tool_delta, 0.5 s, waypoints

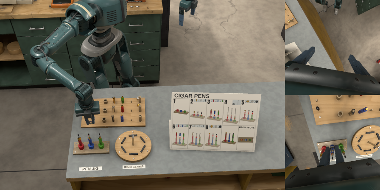R -271 1288 1012, 1 100 0, 99 -1 13, 16. L 225 1066 1539, 0 100 0, 58 0 81, 110. Base. Camera 1441, -1 74 68, 100 1 0

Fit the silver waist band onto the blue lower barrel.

R446488501500499511495 L500500500 B500500500
